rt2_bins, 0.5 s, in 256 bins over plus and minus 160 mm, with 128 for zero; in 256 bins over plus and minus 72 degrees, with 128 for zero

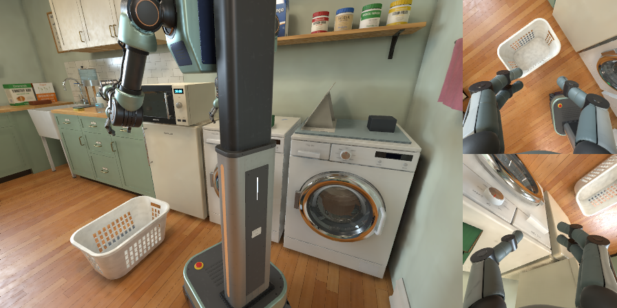R 464 -244 935, 34 -6 -94, 18 98 0, 55, tips 0 -36 145, 12 35 147, -12 36 147. L 559 300 935, 34 -6 -94, -17 -98 0, 55, tips 0 37 145, 12 -35 146, -12 -35 146. Base. Camera -665 442 1195, 77 -53 -35, -57 -82 -3

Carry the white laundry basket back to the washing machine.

0 129 128 127 128 129 129 144 128 128 128 128 128 128 128 128 128 129 128 128 128 128 128 143 128 128 128 128 128 128 128 128 128 217 134 155
